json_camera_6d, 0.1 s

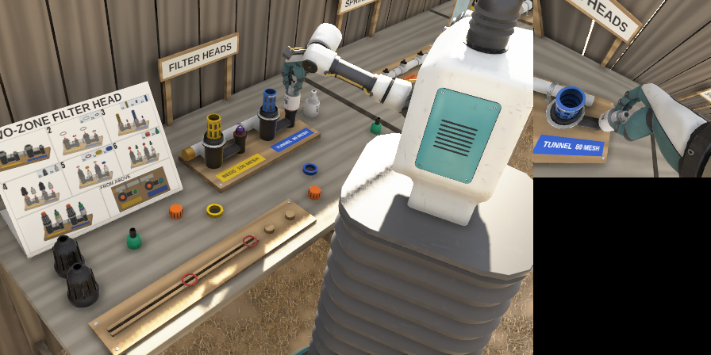R 80 -270 1611, -7 77 64, -47 -59 66, 20, tips 15 30 124, 25 64 125, 7 66 126, -10 40 58, -21 40 53. Base. Camera 987, 6 -76 -65
{"arm": {"position": [0.080, -0.270, 1.611], "rotation": [-0.879, 0.258, -0.401, -0.472, -0.586, 0.659], "gripper": 0.020, "thumb": [0.015, 0.030, 0.124], "index": [0.025, 0.064, 0.125], "middle": [0.007, 0.066, 0.126], "ring": [-0.010, 0.040, 0.058], "little": [-0.021, 0.040, 0.053]}, "base": [0.000, 0.000, 0.000]}

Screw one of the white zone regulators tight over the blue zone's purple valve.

{"arm": {"position": [0.081, -0.272, 1.613], "rotation": [-0.998, -0.032, -0.054, -0.021, -0.643, 0.766], "gripper": 0.006, "thumb": [0.018, 0.057, 0.113], "index": [0.022, 0.050, 0.120], "middle": [0.006, 0.050, 0.119], "ring": [-0.010, 0.041, 0.057], "little": [-0.021, 0.041, 0.052]}, "base": [0.000, 0.000, 0.000]}
